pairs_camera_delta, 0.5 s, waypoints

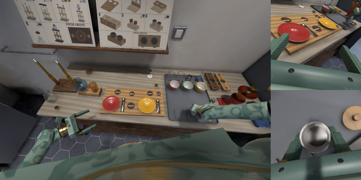R 423 147 717, 26 17 95, 84 44 -31, 56. L -269 170 618, 81 -35 47, 58 60 -55, 110. Base. Camera 725, 0 -57 -82

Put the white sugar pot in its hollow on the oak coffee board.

R: position x=-184 y=-40 z=-32 rotation rx=+0.2 ry=-16.2 rz=-23.7 grip=-8 | L: position x=+0 y=+0 z=+0 | base forward=+0 left=+0 turn_left=+0.0
